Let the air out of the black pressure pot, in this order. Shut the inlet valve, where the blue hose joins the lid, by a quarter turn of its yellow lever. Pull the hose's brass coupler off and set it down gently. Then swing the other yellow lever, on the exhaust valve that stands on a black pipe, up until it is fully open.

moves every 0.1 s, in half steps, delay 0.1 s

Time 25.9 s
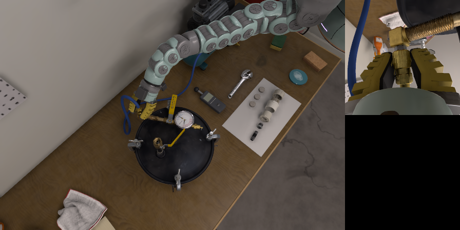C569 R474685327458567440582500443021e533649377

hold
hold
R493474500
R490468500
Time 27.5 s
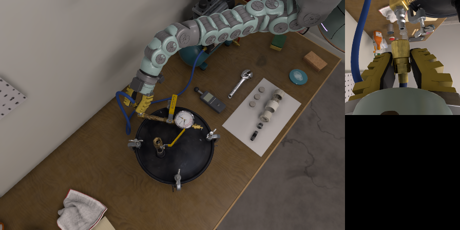C569 R472671327457567439582500443021e531640377

hold
hold
hold
R500502503
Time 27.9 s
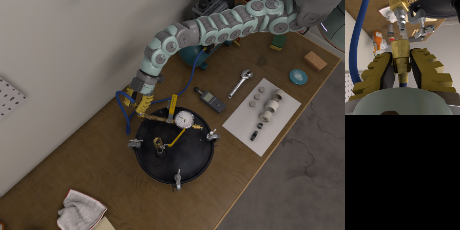C569 R472671327458567439582500443021e531640377

hold
R500500500
hold
hold
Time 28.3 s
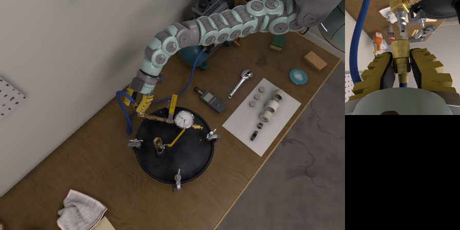C569 R472672327458567439582500443021e531640378

hold
R501482508505498504500
R504468518511494505500
R505476531519488509500
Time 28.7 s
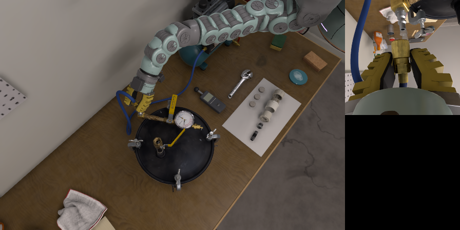C569 R473670328457568440583502444021e531640378

R509500541525484510500
R513520549529480511500
R514522555531480512500e511508525
R516526556532478511500
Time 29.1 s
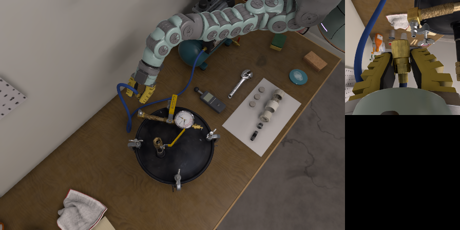C569 R475670336458574448588518456021e533639381

R518530557530478510500
R519534556529476508500
R519538556529476508500
R520540554530476507500
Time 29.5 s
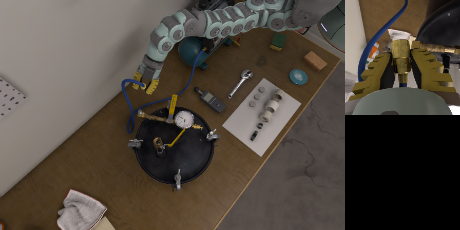C569 R479676348460582458592532475021e536642386

R522544551530476507500e522532507
R523548549530476507500e525546493
R524554545528476506500e526554482
R525558543529474504500e523552475
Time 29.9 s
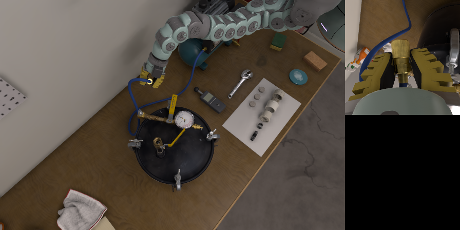C569 R483685358462587469592539498021e540648388

R528562540529474501500e525554466
R528566536529474501500e524554460
R530572534530474500500e525556459
R529574531530474500500e523552465
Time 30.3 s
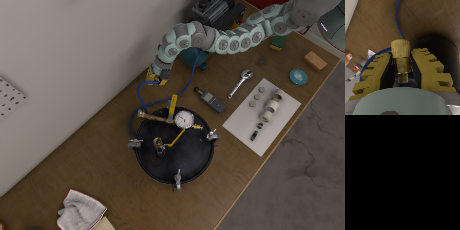C569 R488698366465592479589539523021e545659382

R529576528528472498500e527552473
R530580524527472497500e525550479
R531582522527472497500e526548482
R529582518527472497500
